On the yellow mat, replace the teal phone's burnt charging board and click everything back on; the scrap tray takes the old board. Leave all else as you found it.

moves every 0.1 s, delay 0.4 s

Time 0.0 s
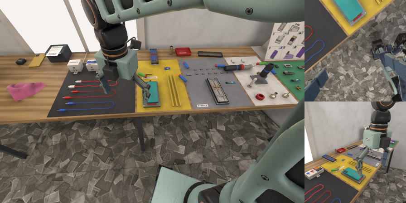C553 R477594327500600500594500466138e532500263

hold
R501497503
R504491508
R509490520500496500500
R515492536500491500460
R520496547500488500460
R522499549500487500460
R522500550500488500460
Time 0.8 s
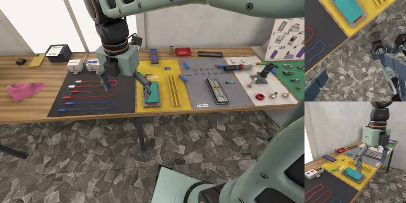C553 R478591331500600500595501469138e532501265

R522501551500488500500
R521505549500488500500
R520510546501487500500
R516521537501490500500
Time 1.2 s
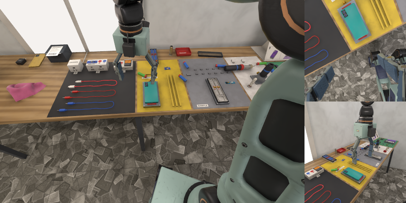C553 R487589350500600500599500485105e532503275

R511534525501495500500
R506545513
R502552505
R500553500
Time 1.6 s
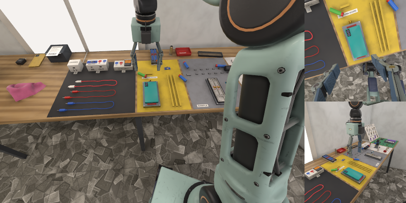C553 R497594372499600499600501505085e534513295

R499553499
R500545499
R500532499
R500516499
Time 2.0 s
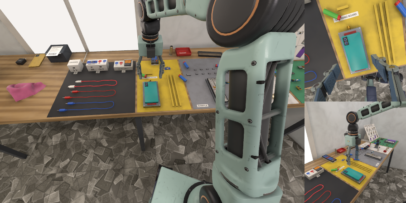C553 R498613376500600499600500506085e534517300

hold
R499500500
hold
hold
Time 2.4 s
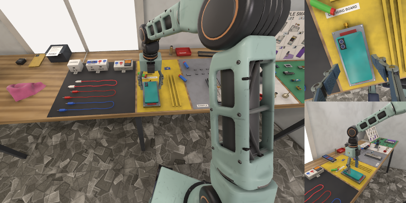C553 R498630376500600500600500506085e533521305

R500504500
R501510500
R501514500
R500513500
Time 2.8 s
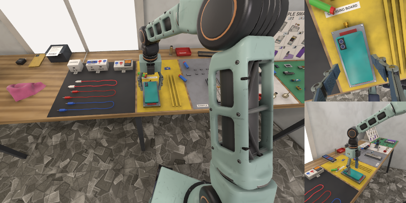C553 R498631376500600500600500506085e533522306

R500508500
hold
hold
R500500500501500500474
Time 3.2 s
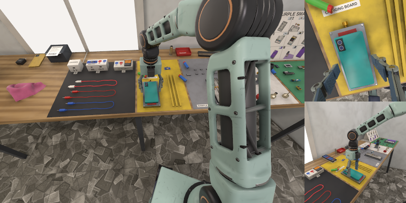C553 R498635376500600500600500506085e532523307

hold
hold
hold
hold
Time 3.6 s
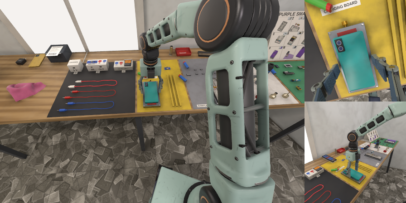C553 R498637376500600500600500506085e532524308

hold
hold
hold
R500498500
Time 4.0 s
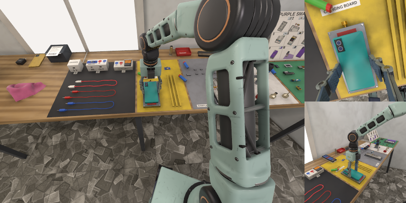C553 R498637376500600501600500506072e532523308

R500496500
R500494500
R500491500
R501486500
R505482500
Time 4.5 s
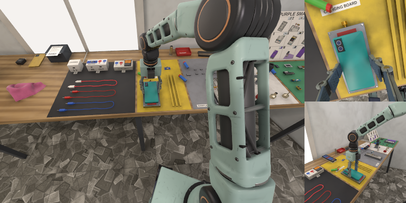C553 R499637376500600501600500506072e532523307

R519490500
R534492500
R547495500499500500500
R552499500
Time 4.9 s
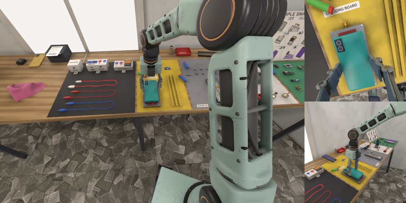C553 R499633376500600501600500506072e533522306

R553504500
R547508499
R532515500
R518521500
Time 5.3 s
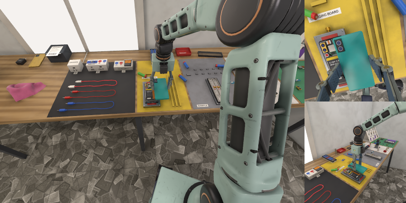C553 R515630376500600500600500506072e539519303

R508520500
R502514499
R499506500500500500500
R499502500
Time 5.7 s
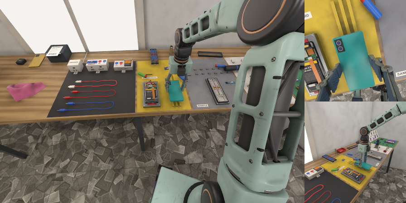C553 R533635376500600500600500506072e547519302

hold
hold
R500500500
hold
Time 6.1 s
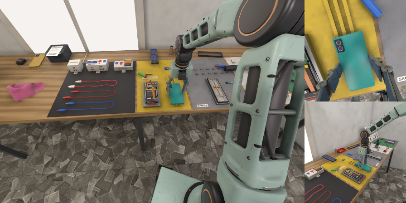C553 R534640376500600500600500506072e548521305

hold
hold
R500500500500500500513
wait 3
R500498500
R500491500
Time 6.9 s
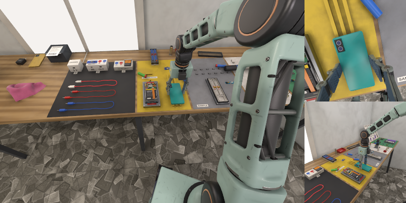C553 R534640376500600500600500506076e548521305

R497484499
R492481497
R483482493
R470487487
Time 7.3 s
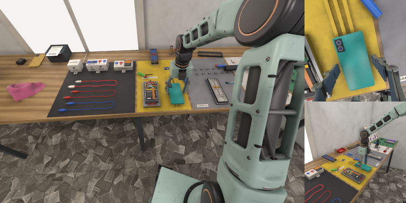C553 R534639376500600500600500506085e548521305

R461493483500500500485
R456497481
R455500480
R456502481500500500500
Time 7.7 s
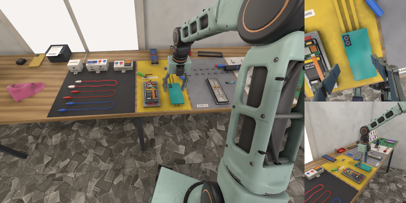C553 R528631374500600500600500506085e546517301

R464505484
R476508490500500500500
R487509495
R496505498
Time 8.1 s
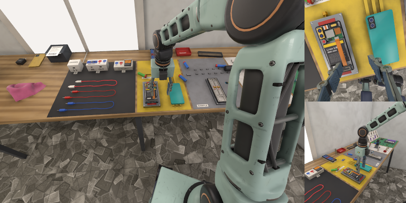C553 R509630365500600501600500506070e538514297

hold
hold
hold
R500503500
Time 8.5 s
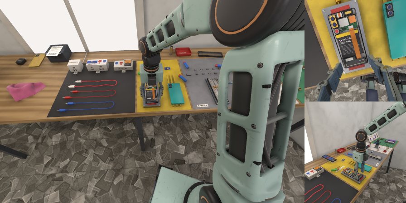C553 R499633361501600501600499506070e533514297

R500507500501500500500
R500508501
R499506500
R500504500
hold
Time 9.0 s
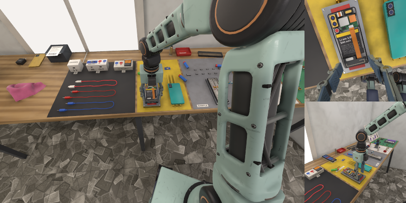C553 R499634361500600501600500506070e533515297

hold
hold
R500500500500500500477
hold
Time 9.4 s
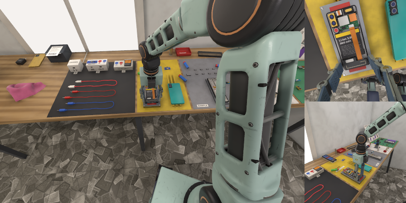C553 R499637361500600501600500506070e533515298

hold
hold
hold
hold
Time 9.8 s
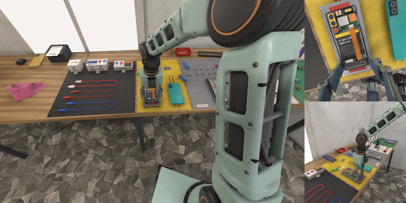C553 R499637361500600501600500506064e533515298

hold
hold
R500498500
R500496500
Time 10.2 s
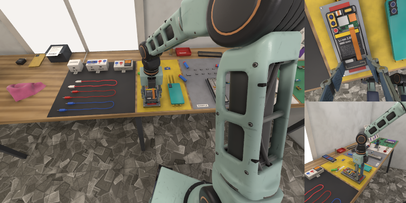C553 R499637361500600501600500506059e533515298

R500494500
R500491501
R503492503
R507489508
R515490521503500500500
R524493532506500500500
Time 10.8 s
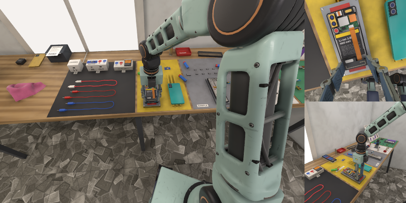C553 R499635361500600502600500506059e533515297

R531497539508500501500
R534499542508500501500
R534500544508500500500
R532501543508500500500
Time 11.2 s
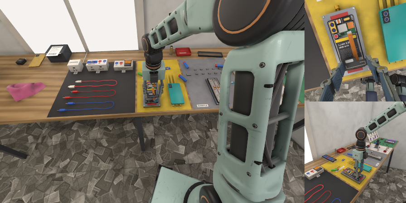C553 R504631368500600504600499506059e536515298

R532504541509500500500
R529509536508500501500
R520516525505500500500
R510521513502500500500
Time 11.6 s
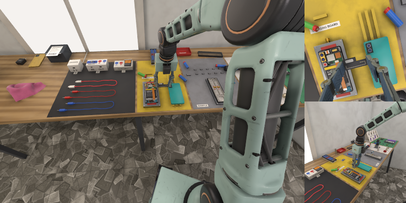C553 R519630387499599516600500506059e542519303

R502519505
R501513501
R500507499
hold
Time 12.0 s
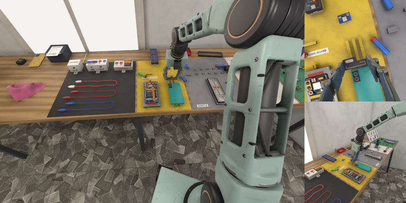C553 R530635400499597524600500506059e545525309

hold
R499501500500500500511
hold
hold
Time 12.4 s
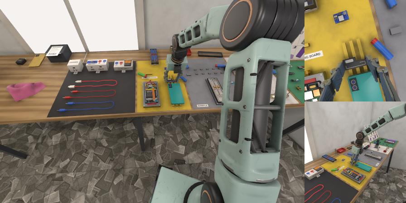C553 R530640401499597524600500506059e545526311

hold
R501496500
R501489500
R498483498
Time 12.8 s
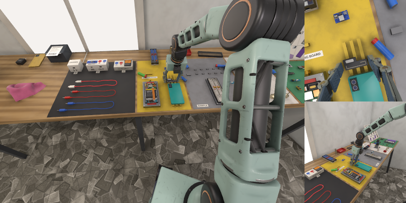C553 R530640401499597524600499506070e545526311

R495480494
R489482485497500500500
R481487474492500499500
R474493466488500499460
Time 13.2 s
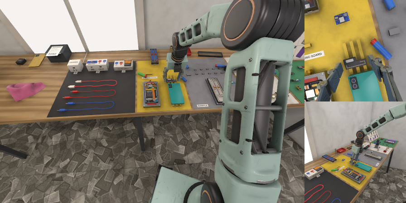C553 R530637400499597525600500506070e545525310

R471497461487500499460
R470499460488500499460
R471500460488500499460
R471502460487500499467e492501501
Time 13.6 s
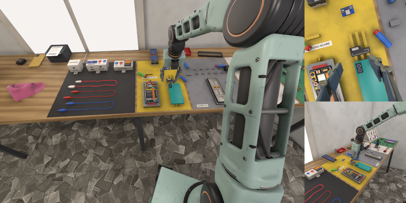C553 R524630392499599517600499506070e543521305

R473504464487500499500
R480507472490501500500
R487509483495500500500
R495508492
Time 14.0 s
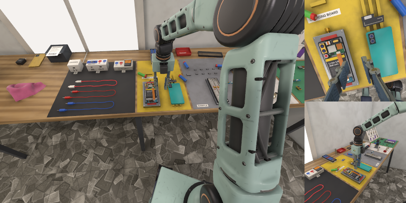C553 R509630372501600497600499507022e537519303

R498504497
hold
hold
R500503501
